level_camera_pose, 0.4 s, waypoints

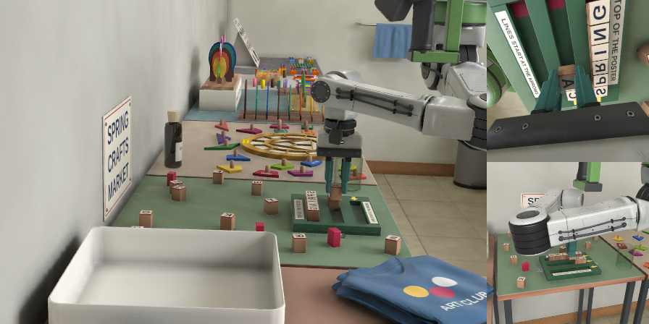R 220 438 1596, 0 100 0, -100 0 4, 24. Base. Camera 508, 1 24 97, 100 -3 0
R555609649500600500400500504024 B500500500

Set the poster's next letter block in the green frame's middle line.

R555616649500600500400500504000
